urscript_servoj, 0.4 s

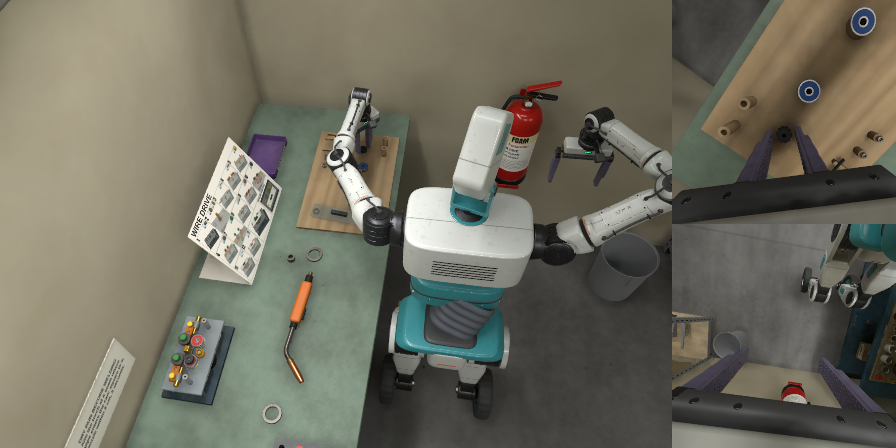R joints -16 128 24 112 -55 81 -148, 382 -336 219, 0 0 -100, 0 100 0, 128. L joints 78 33 -65 43 70 -94 52, 614 379 36, 0 0 -100, -71 70 0, 39. Torso joints 305. Base. Camera -823 115 1600, 56 16 -82, 18 -98 -7
servoj([-0.2757, 2.2280, 0.4267, 1.9503, -0.9547, 1.4149, -2.5773]) # right
rq_move(0) # right
servoj([1.3546, 0.5804, -1.1427, 0.7505, 1.2226, -1.6442, 0.9075]) # left
rq_move(176) # left
set_torso([0.305])
set_base([0.000, 0.000, 0.0000])

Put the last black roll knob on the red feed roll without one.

rq_move(254) # left
set_base([0.000, 0.000, -0.0001])
